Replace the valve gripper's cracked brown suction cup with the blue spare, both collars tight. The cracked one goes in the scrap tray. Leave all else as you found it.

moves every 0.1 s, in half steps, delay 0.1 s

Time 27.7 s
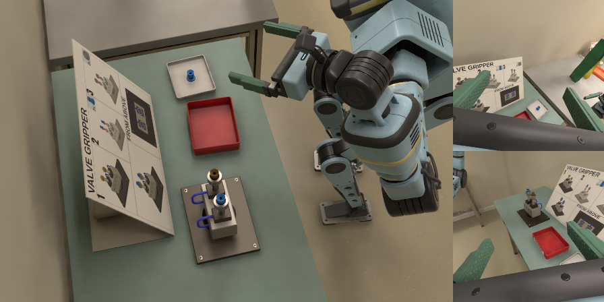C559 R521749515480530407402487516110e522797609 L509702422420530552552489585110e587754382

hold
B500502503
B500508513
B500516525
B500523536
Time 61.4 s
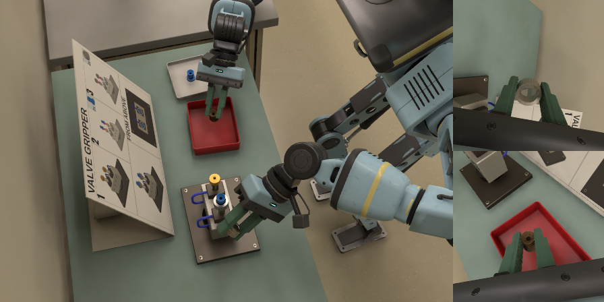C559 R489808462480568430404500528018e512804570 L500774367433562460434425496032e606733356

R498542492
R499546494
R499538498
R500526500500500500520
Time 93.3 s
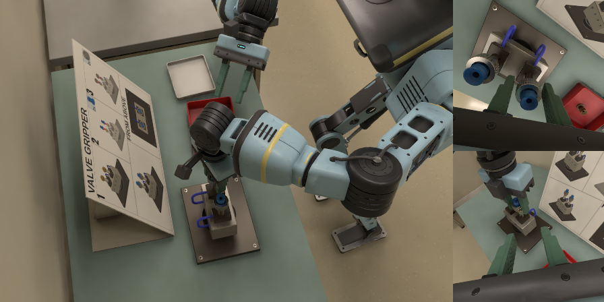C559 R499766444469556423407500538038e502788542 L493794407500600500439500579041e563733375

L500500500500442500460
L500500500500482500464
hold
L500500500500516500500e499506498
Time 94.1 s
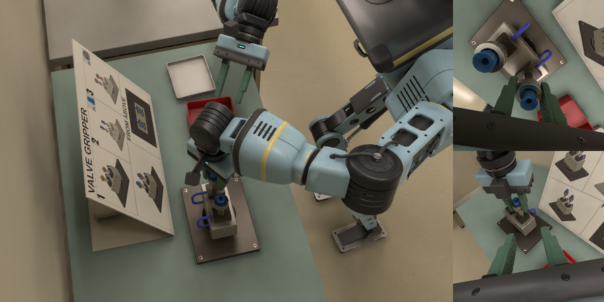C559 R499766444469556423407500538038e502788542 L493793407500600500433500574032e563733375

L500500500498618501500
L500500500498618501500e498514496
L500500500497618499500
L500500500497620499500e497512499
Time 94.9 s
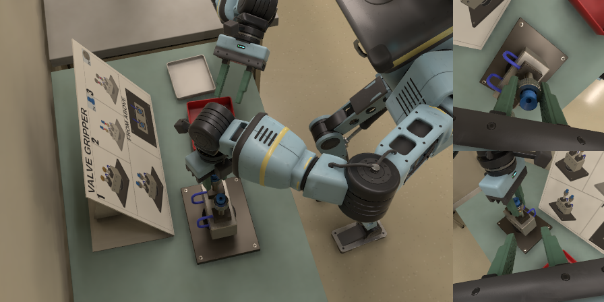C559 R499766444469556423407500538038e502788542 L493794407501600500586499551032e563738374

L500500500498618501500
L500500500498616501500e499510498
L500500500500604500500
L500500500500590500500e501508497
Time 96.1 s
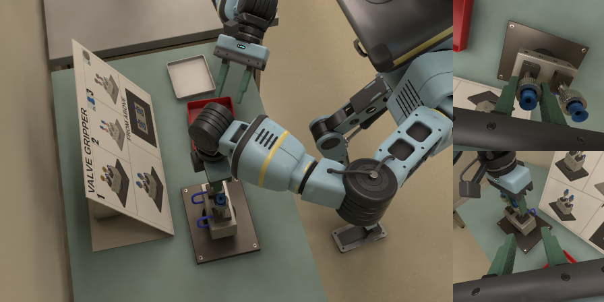C559 R499766444469556423407500538038e502788542 L493794407500600500528500404031e562741373

hold
L500500500
hold
hold
L500500500500532500500e501508497
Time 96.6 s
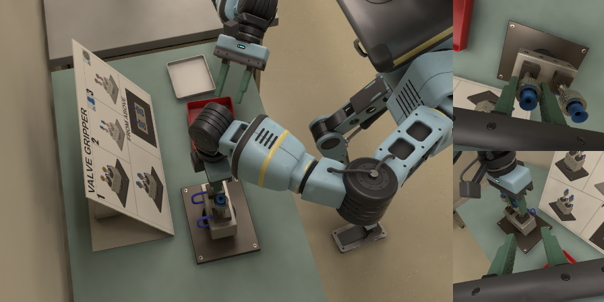C559 R499766444469556423407500538038e502788542 L493794407500600500531500405031e562740373

L500500500500560500515
L500500500500548500500
L500500500498520501500
hold
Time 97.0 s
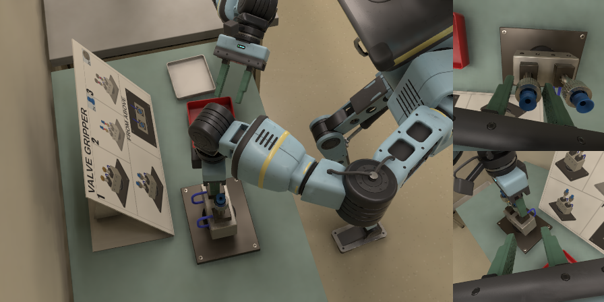C559 R499766444469556423407500538038e503788542 L493794407500600500503500400046e562741373

L500498500
L500484500
L500466500
L502442499e497476508
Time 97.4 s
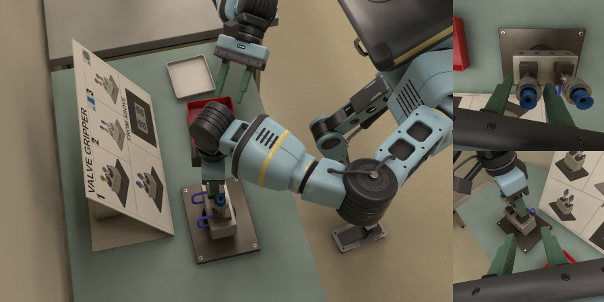C559 R499766444469556423407500538038e503788542 L493792407500600499501499400046e562740373

L503426496498502501503e504474505
L512432479488512508500
L521448459475522518505
L530472442466528522500
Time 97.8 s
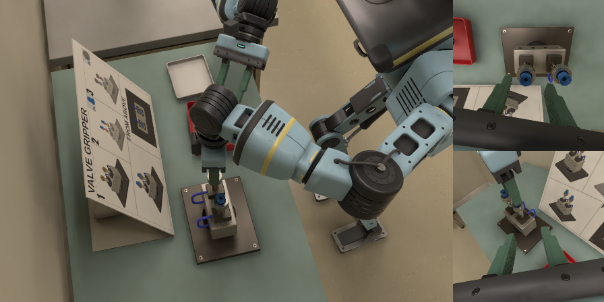C559 R499766444469556423407500538038e502788542 L494778406497600496497496400049e564734374

L533482434462534527504
L533488434458536528500e577506453
L532488436458536528505e580518454
L532486436458536528500
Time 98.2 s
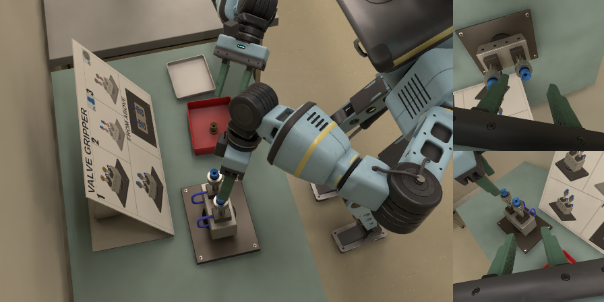C559 R499766444469556423407500537038e502788542 L501774392474592472477466409058e579732365

L529484440462534527504
L524488456470526521500
L517492470478518515500
L512494474484514512500e549502491
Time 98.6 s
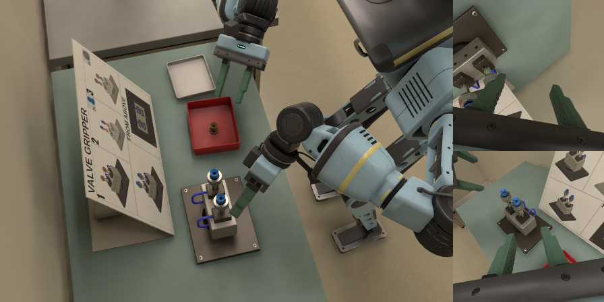C559 R499766444469556423407500537038e502788542 L507771380448575459466438429067e597736357

L510494475485514511500e554476497
L513492476484514512503e556462502
L516492477484514512500e558460506
L515494475485514509500e556466507
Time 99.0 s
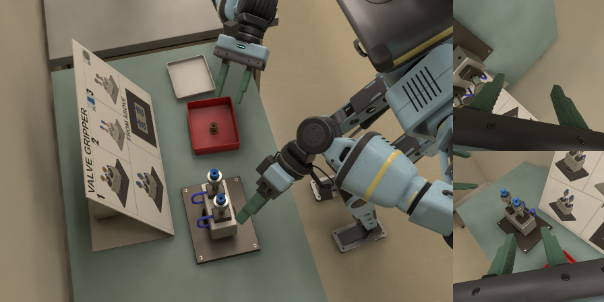C559 R499766444469556423407500537038e502788542 L509769375437564456466427442070e608733356

L511496481490510507500e540480506
Le517492503
hold
hold
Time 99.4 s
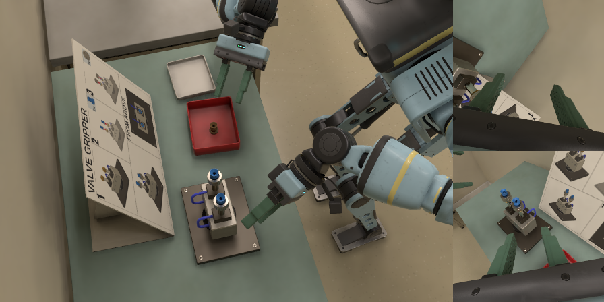C559 R499766444469556423407500538038e502788542 L512768371430557457466421450070e617728357

hold
hold
hold
hold
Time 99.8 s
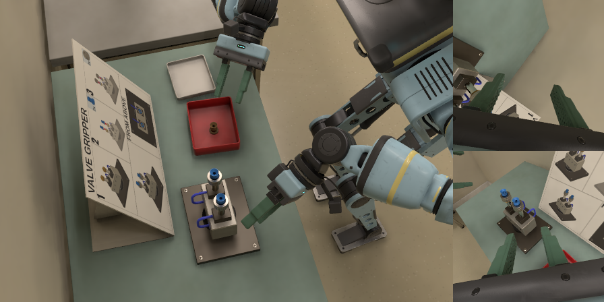C559 R499766444469556423407500538038e502788542 L512768371431557457466421450070e616728357

hold
hold
hold
hold
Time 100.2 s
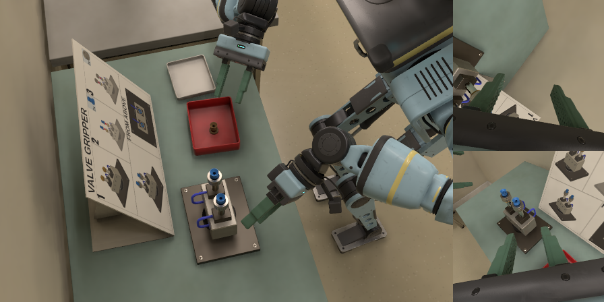C559 R499766444469556423407500538038e502788542 L512768371431557457466421450070e616728357

done
